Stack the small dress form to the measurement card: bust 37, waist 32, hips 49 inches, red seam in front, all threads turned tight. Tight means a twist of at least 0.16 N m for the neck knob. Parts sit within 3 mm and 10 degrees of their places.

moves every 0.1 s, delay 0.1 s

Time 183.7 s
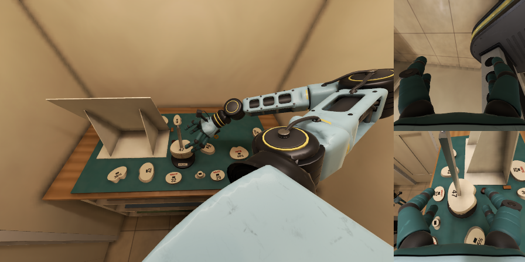C551 R494616333424563484487510599086t519449631i519552631m481553631r481449631e596546313 L474746156538590480507518598112t519566631i519434631m481434631r481566631e451620174 E454550

R486482493503476493500t500503500i500495500m500495500r500505500
R481482491503476493500t500500499i500501500m500501500r500501500
R479482490504477493500t500504500i500495500m500495500r500506500
R476482490505477494500t500499500i500501500m500500499r500499500
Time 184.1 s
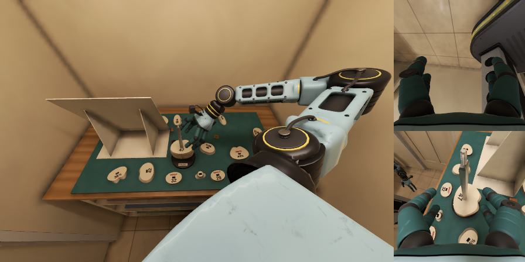C552 R490610330436569467462509592081t519451631i519549631m481549631r481452631e593548318 L475746156538590480507518598112t519566631i519434631m481434631r481566631e451620173 E454550

R475483489505477494500r500498500
R473483489505476495500m500502500
R472483488505476495500
R472482487506476496500
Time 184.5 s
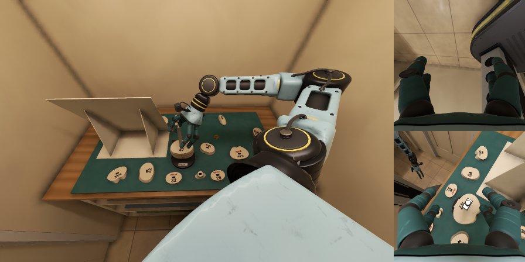C552 R482605326453576455437507578082t519451631i519549632m481549631r481451631e581555330 L475746156538590480507519598112t519566631i519434631m481434631r481566631e451620173 E454550

R471482487506477496500
R471482486507477496500
R471482486507477497500
R470482486507476497500
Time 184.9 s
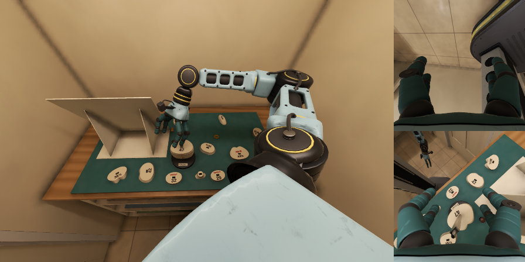C552 R474600323467580451421505562082t519451631i519549632m481550631r481451631e570559337 L475746155538590480507519598112t519566631i519434631m481434631r481566631e451620173 E454550

R470482486507476498500e445501517
R470481485507477498500
R470481485508477498500
R471481485508477499500
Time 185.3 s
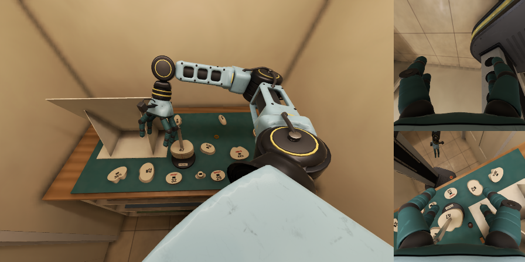C552 R464593318484586451407504536082t519451631i519549632m481550631r481451631e548560344 L475746155539590480507519598112t519566631i519434631m481434631r481566631e452620173 E454550

R471480485508476500500
R471480485508476500500
R470479485508477501500
R470478485508477501500
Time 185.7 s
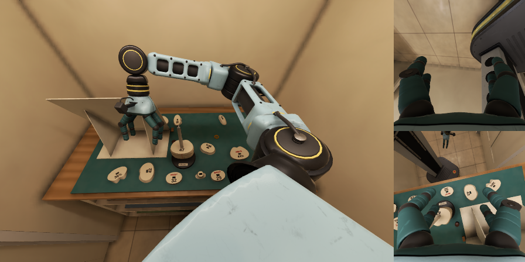C552 R454587314497590456401502511082t519451631i519549632m481550631r481451631e530557344 L475746155539590480507518598112t519566631i519434631m481434631r481566631e452620174 E454550

R472477485507478502500
R474477486507479502500
R478479487506482502500e464481488
R483482490505485502500e472481489
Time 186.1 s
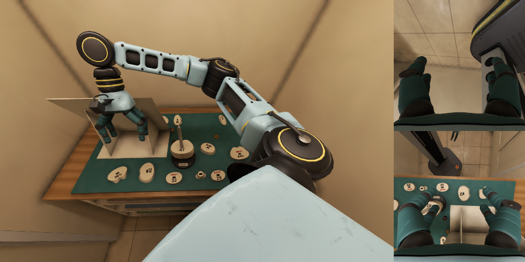C552 R446580309506593463401501487082t519451631i519549632m481550631r481451631e515552340 L475746156539590480507518598112t519566631i519434631m481434631r481566631e452620174 E454550

R489487493503490502500e483484492 Le499500499
R495492496502494501500
hold
hold
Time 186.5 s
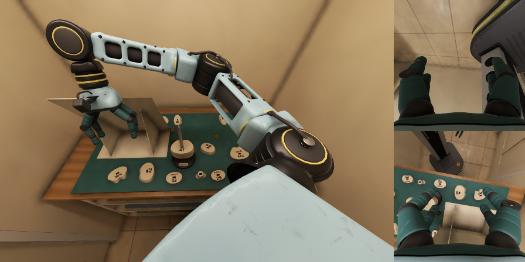C552 R443577308508594467403500478082t519451631i519549632m481550631r481451631e511548338 L475746156539590480507518598112t519566631i519434631m481434631r481566631e452620173 E454550

hold
hold
hold
R502500500
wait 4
Re505483500
Re509467498
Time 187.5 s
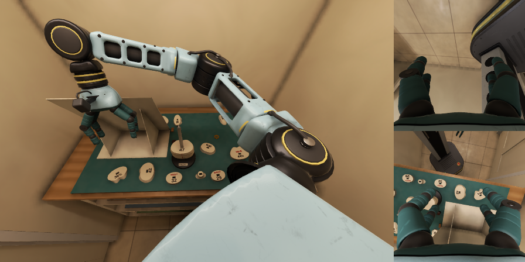C552 R443577308508594467403500477082t519451631i519549632m481550631r481451631e511547338 L475746156539590480507518598112t519566631i519434631m481434631r481566631e452620173 E454550

Re511456496
Re509451491
Re508451487
R501499500e506451483
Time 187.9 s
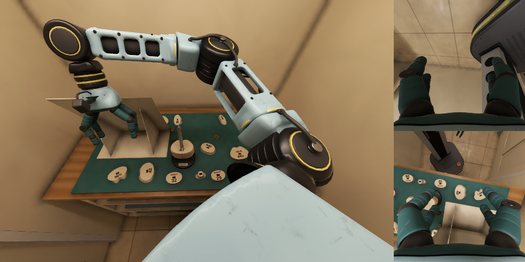C552 R443577308508594467403500477082t519451631i519549632m481550631r481451631e514536337 L475746156539590480507518598112t519566631i519434631m481434631r481566631e452620173 E454550

Re504452479
Re501454474 Le501500501
Re498456470
Re496460468
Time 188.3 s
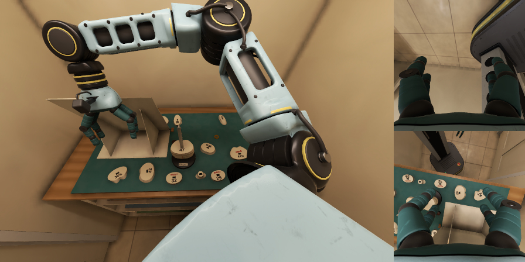C552 R443577308508594466403500477082t519451631i519549632m481550631r481451631e515521331 L475746156539590480507518598112t519566631i519434631m481434631r481566631e452620174 E454550

Re496471475
R501499501 Le500500501
hold
hold
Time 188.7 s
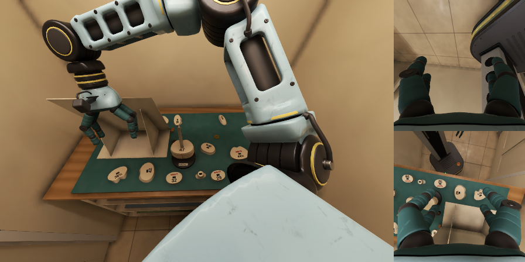C551 R443577308508594467403500477082t519451631i519549632m481550631r481451631e514510323 L475746156539590480507518598112t519566631i519434631m481434631r481566631e452620174 E454550

hold
hold
R502511499
R502524499e499514512
